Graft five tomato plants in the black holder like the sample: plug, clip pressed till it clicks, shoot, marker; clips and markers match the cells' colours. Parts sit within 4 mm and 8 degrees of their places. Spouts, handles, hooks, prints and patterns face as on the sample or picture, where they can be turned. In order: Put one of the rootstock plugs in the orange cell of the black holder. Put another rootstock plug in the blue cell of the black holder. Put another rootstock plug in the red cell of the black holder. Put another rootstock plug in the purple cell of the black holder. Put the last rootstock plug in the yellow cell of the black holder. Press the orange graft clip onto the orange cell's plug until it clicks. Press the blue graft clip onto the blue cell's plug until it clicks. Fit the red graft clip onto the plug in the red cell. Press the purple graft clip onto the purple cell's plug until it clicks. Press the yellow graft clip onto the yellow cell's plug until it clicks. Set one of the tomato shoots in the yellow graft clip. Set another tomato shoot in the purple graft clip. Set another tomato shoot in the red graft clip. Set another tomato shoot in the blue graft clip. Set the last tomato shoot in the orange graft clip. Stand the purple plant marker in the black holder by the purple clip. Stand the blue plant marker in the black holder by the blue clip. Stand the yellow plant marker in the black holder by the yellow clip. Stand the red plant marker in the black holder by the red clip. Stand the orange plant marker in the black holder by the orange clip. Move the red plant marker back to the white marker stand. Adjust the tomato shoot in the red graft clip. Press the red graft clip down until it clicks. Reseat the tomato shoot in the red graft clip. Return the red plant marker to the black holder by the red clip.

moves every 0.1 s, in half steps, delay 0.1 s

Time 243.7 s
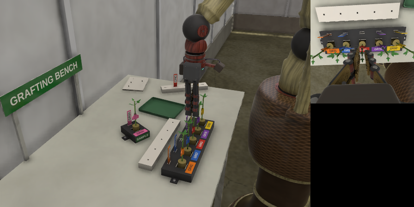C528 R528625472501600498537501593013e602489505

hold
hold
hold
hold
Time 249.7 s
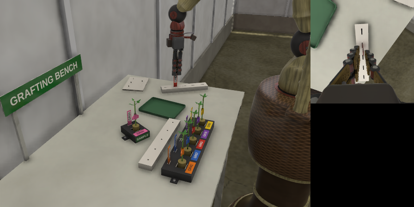C528 R522639594500600500483500599013e590499554

hold
R502498499
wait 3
R502494501498500501500
R501494504
R501504504498500499500
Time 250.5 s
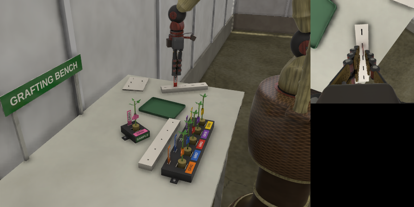C528 R521640593500600499483501599013e590500554

R502514501
R502518501
R502514499
hold
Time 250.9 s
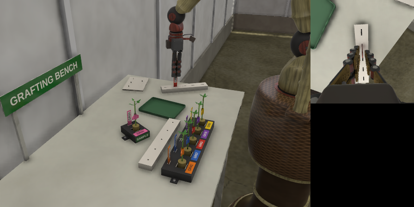C528 R521642594501600498483502599013e588501556

hold
hold
R502496501501500502487
R502498501
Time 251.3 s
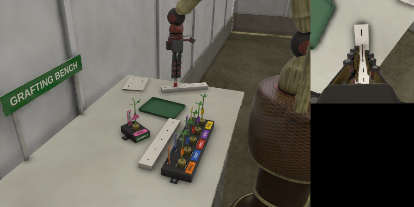C528 R521643594501600498483502599013e587502556

hold
hold
hold
hold
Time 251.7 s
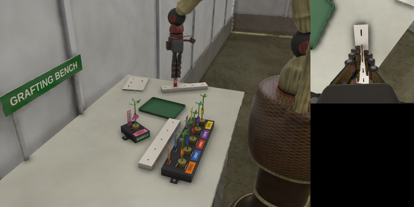C528 R521643594500600499483501599008e588502556

hold
hold
hold
hold
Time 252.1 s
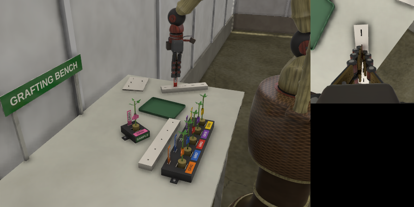C528 R521643594500600499483501599001e588502556

R502482501
R502468499
R503452495500498500500
R502446483500496500500
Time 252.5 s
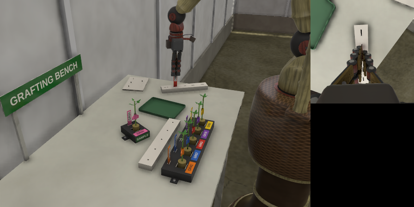C528 R521642594500600499483501599001e589500555

R496450455500488500500
R492462425500480500500
R488480404499476498500
R488488393498474499500
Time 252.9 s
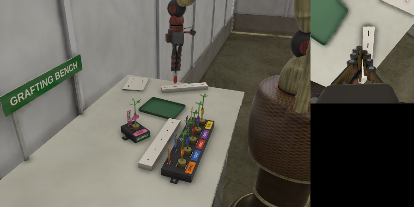C528 R520632586500600499476501597001e593495549

R487494390498472501500
R487494390498472501500
R489494391498474501500
R491494391498474501500
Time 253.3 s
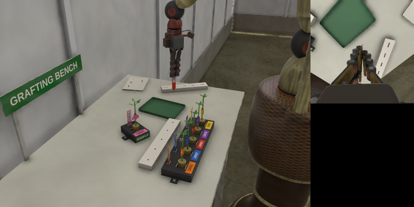C528 R517630563501600500457501590001e594493539

R495496389498472501500
R497494389498472501500
R499494388499472502500
R501496388498472501500
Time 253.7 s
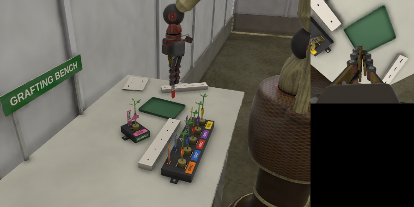C528 R515630543501600500442501582001e594492530

R503496389498472501500
R505494389498472501500
R509494388498472501500
R511494389498472501500
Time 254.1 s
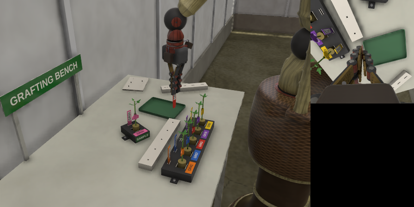C528 R515629517501600501426500567001e595491521

R513494389498474501500
R514494391496474501500
R513498395496474501500
R511502402498474501500
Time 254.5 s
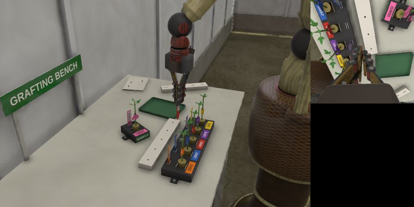C528 R518629494500600501414500551001e596491512

R509516419498480501500
R508528438498486501500
R506534467498492501500
R505530488
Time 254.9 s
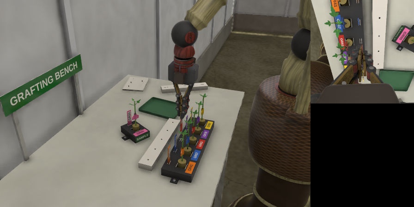C528 R520632477500600501408500538001e594493504

R504516501
R502502501
hold
hold
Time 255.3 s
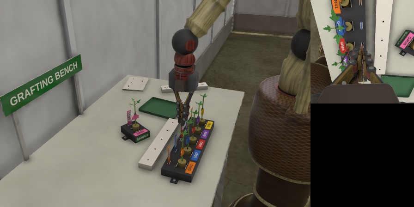C528 R520637475500600500407500537001e592495503

R501510498
R499524496
R501530498
R501526498
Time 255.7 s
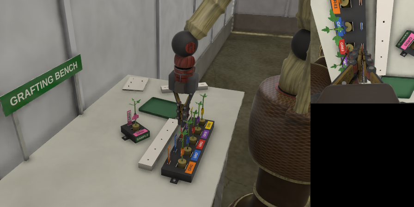C528 R520639475500600500407500537001e590497502

R504512499
R504502499
hold
hold
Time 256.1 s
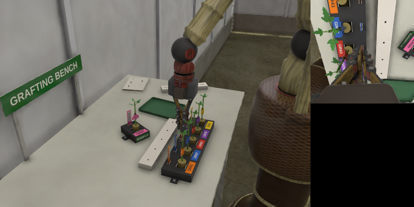C528 R520643474500600500407500537001e589498501

R502498499498500501510
R502498499498500501503
hold
hold
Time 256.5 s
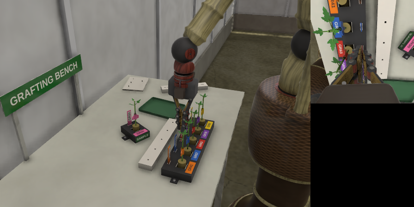C528 R519643474500600500407500537006e589498501

hold
hold
hold
hold
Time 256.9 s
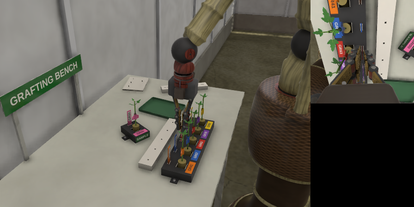C528 R519643474500600500407500537008e589498502

hold
R502482501
R502464501
R502432501
R504408501500500500540
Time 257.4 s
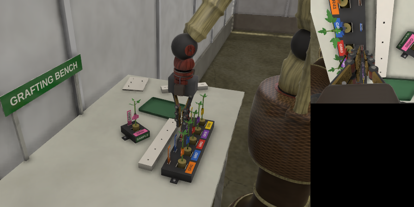C528 R519639474500600500407500537008e590497502

R504390499500500500540
R504386499502500499540
R502388499502500499540
R502398499499500498540
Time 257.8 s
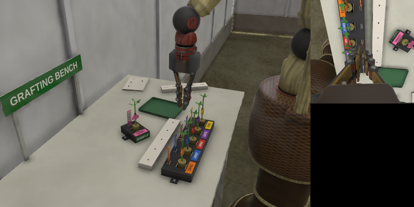C528 R520617474499600500407499537009e600489506

R502422501499500498538
R502448499
R502476499
hold
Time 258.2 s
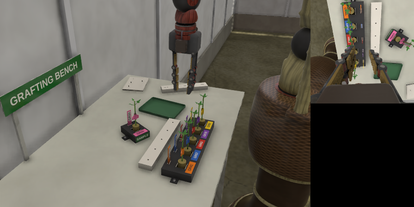C528 R519603474500600500407500537041e607485509

hold
hold
R504496501
hold
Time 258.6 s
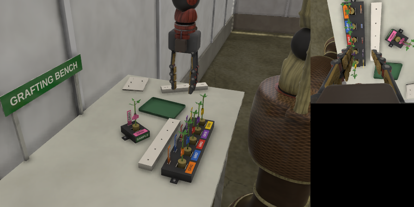C528 R519603474500600500407500537050e607485509

hold
hold
hold
hold
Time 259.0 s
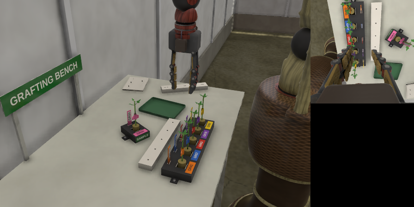C528 R519603474500600500407500537050e607485509

hold
hold
hold
hold
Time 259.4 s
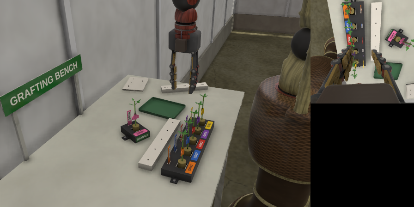C528 R519603474500600500407500537050e607485509

done
